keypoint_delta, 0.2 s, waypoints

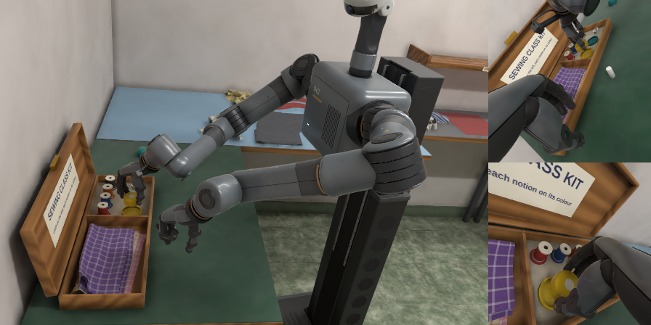R -251 744 1065, 0 100 1, -83 0 55, 41, tips 17 15 124, 26 72 125, 6 72 125, -14 43 56. L -75 687 813, -1 100 -1, 84 0 -54, 40, tips 17 -19 124, 26 -75 125, 6 -75 125, -13 -40 67. Camera 1625, 6 48 87, 99 -12 0

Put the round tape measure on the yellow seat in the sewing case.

R500510500488500508512500492t501514498i499493499m500492498r500500500 L500500500t500500500i500500500m500500500r500500501
